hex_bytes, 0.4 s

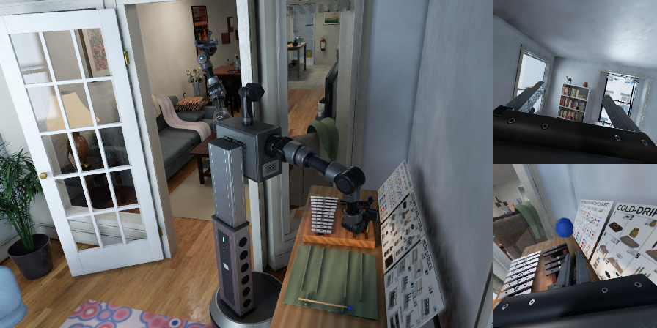R 588 999 1593, 47 21 86, 88 0 -48, 7. L -265 160 2264, -2 -33 -94, -100 3 1, 110. Base. Camera 1241, -3 40 91, 100 6 0

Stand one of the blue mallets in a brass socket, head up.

7827F8824800800800FFF800800800800800800000800800800
